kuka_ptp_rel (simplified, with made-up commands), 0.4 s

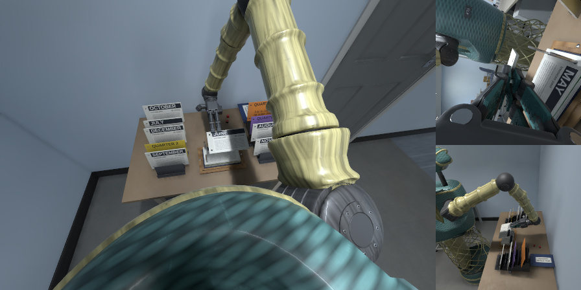R joints 120 19 4 96 3 -97 -76, 544 -275 923, -90 35 -25, 23 -9 -97, 4. Torso joints 638. Base. Head -30 54. Camera 114 -38 1476, 51 -29 -81, -50 -87 0

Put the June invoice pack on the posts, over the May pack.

PTP_REL {A1 -9.39, A2 -1.37, A3 3.12, A4 -7.42, A5 3.07, A6 -7.83, A7 0.71}
GRIP(0.0)
